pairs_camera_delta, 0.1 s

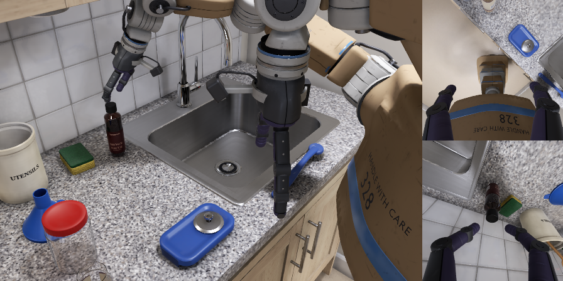R -248 -124 992, -45 65 62, -31 54 -79, 44, tips 0 -31 145, 0 30 146. L 81 40 536, 0 83 56, -5 -56 82, 126, tips 0 75 146, 0 -74 147. Camera 832, 1 -82 -57

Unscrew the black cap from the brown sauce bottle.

R: position x=-3 y=-1 z=+1 rotation rx=+0.2 ry=-0.1 rz=+0.5 grip=-1 thumb thumb_x=+0 thumb_y=+0 thumb_z=+0 index index_x=+0 index_y=+0 index_z=+0 | L: position x=+0 y=+0 z=+0 rotation rx=+0.1 ry=+0.0 rz=+0.0
